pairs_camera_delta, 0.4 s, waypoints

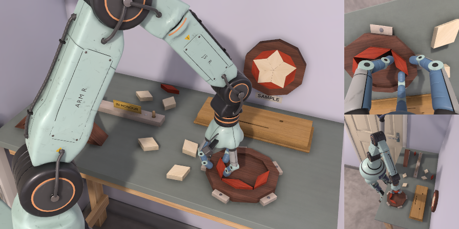R 130 133 1006, -1 80 60, -45 -54 71, 40, tips 0 -28 147, 24 14 147, -24 14 146. Base. Camera 1621, 1 -80 -59

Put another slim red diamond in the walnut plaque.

position x=-6 y=-35 z=-3 rotation rx=+0.4 ry=+1.0 rz=-0.6 grip=+4 thumb thumb_x=+0 thumb_y=-2 thumb_z=-1 index index_x=+2 index_y=+0 index_z=+0 middle middle_x=-2 middle_y=+1 middle_z=+0 | base forward=+0 left=+0 turn_left=+0.0
